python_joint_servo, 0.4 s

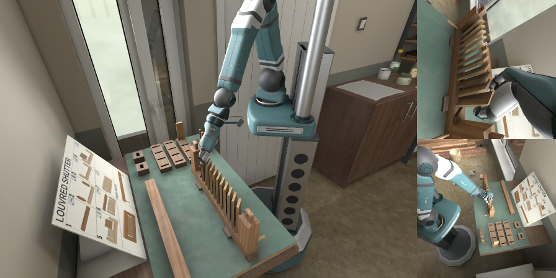R joints -58 17 135 -13 -30, 306 384 151, 32 -6 -95, 15 99 -1, 26, tips 16 18 124, 16 74 126, 6 45 63. Torso joints 652. Base. Camera 146 1014 649, 18 -83 -53, -98 -18 -5
arm.servo_j([-1.010, 0.293, 2.362, -0.218, -0.522])
arm.gripper.move(0.026)
arm.move_thumb(0.016, 0.018, 0.124)
arm.move_index(0.016, 0.074, 0.126)
arm.move_middle(0.006, 0.045, 0.063)
torso.move(0.652)
base.move(0.000, 0.000, 0.000)

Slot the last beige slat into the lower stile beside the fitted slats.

arm.servo_j([-1.010, 0.282, 2.361, -0.207, -0.522])
arm.gripper.move(0.029)
arm.move_thumb(0.016, 0.016, 0.124)
arm.move_index(0.015, 0.077, 0.125)
arm.move_middle(0.006, 0.044, 0.073)
